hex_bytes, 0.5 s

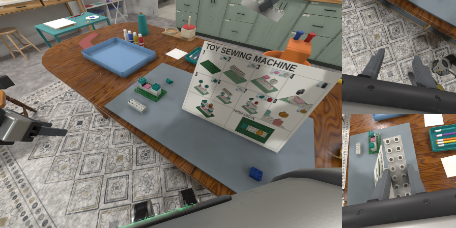R 290 97 502, -59 72 37, 53 0 85, 31. L -350 322 194, 16 90 40, 93 0 -36, 54. Base. Head -14 52. Camera 484, 0 79 62, 100 0 0

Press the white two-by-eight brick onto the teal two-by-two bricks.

B334F8C0E7BE75D85ECF680080080080080080082A800800800800800
